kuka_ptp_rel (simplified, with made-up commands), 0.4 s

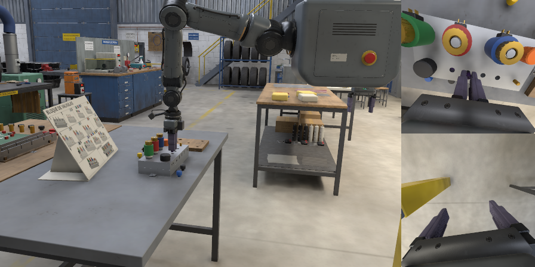R joints 102 44 -115 93 -73 8 139, 518 -289 205, 0 0 -100, 0 100 0, 94. L joints 28 110 -84 110 -33 0 -8, 160 604 83, 0 0 -100, 99 -17 0, 11. Torso joints 527. Base. Camera -1269 420 485, 97 5 -23, 5 -100 2

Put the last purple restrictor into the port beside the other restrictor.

L: PTP_REL {A1 -0.15, A2 -0.53, A3 -0.30, A4 -0.27, A5 0.42, A6 -0.31, A7 0.01}
L: GRIP(7.8)
